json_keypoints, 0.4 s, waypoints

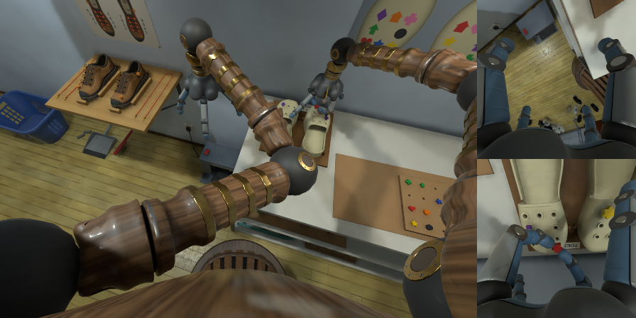R 796 -337 119, 0 1 -100, 89 45 0, 18, tips 0 -19 163, 137 0 165, 0 19 163, -137 0 165. L 633 126 258, 0 0 -100, 0 -100 0, 195, tips 0 110 179, 110 0 179, 0 -110 179, -110 0 179. Base. Camera 104 -2 857, 48 2 -88, 4 -100 0
{"right": {"points": [796.1, -337.9, 239.2, 779.0, -345.8, 119.1, 813.1, -328.6, 119.2], "thumb": [0.0, -18.7, 162.6], "index": [137.4, 0.0, 165.0], "middle": [0.1, 19.1, 162.8], "ring": [-137.1, 0.0, 164.7]}, "left": {"points": [633.3, 126.5, 378.1, 633.1, 18.6, 258.2, 633.4, 234.0, 257.9], "thumb": [0.0, 109.7, 178.9], "index": [109.8, 0.0, 178.8], "middle": [0.0, -109.8, 178.8], "ring": [-109.8, 0.0, 178.8]}, "base": [0.0, 0.0, 0.000]}

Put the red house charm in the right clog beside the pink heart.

{"right": {"points": [794.6, -338.7, 218.9, 779.5, -346.6, 98.9, 810.5, -330.4, 99.0], "thumb": [0.0, -17.2, 161.6], "index": [141.1, 0.0, 161.8], "middle": [0.2, 17.3, 161.6]}, "left": {"points": [633.7, 126.8, 377.8, 633.5, 18.9, 257.9, 633.7, 234.3, 257.6]}}
